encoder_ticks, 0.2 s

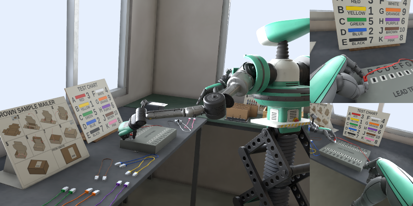R joints 63 6 -71 110 52 -66 56, 300 237 198, -36 35 -87, 69 73 1, 72, tips 15 -12 123, 15 106 124, 6 44 75, -10 40 66, -21 39 60. L joints 141 125 -130 63 116 -53 -16, 291 707 63, 41 -49 -77, -74 -67 4, 6, tips 15 -32 125, 17 -61 125, 6 -45 63, -11 -43 56, -22 -41 51. Torso joints 261. Base. Camera -1364 1530 635, 85 -49 -21, -49 -87 6
2762,2120,1235,3295,2635,1292,2681,72,15,-12,123,15,106,124,6,44,75,-10,40,66,-21,39,60,3657,3472,572,2762,3372,1445,1869,6,15,-32,125,17,-61,125,6,-45,63,-11,-43,56,-22,-41,51,261,0,0,2048

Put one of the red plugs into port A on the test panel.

2762,2120,1235,3295,2634,1292,2681,72,15,-12,123,16,106,124,6,44,75,-10,40,66,-21,39,60,3609,3464,637,2780,3368,1417,1896,10,15,-30,125,17,-64,125,6,-45,65,-11,-42,58,-22,-41,52,261,0,0,2048
